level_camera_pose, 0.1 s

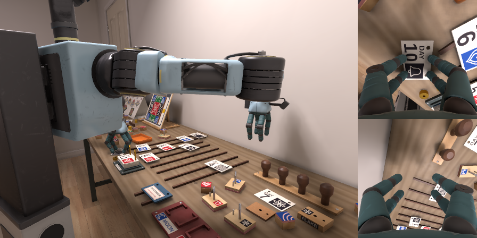R 281 231 736, 0 100 0, -60 0 -80, 55, tips 19 -36 131, 19 36 131, -19 36 131, -19 -36 131. L -287 341 927, 0 100 1, 99 0 -13, 38, tips 19 27 131, 19 -27 131, -19 -27 131, -19 27 131. Base. Camera 357, -1 22 98, 100 4 0
R570558434500600500440500420055t500500500i500500500m500500500r500500500 L428585482500600501599500487038t500500500i500500500m500500500r500500500 B500500500

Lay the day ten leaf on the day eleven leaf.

R570558434500600500440500420056i500501500 L428577482500600501599500487023t500494499i500511497m500510497r500490497
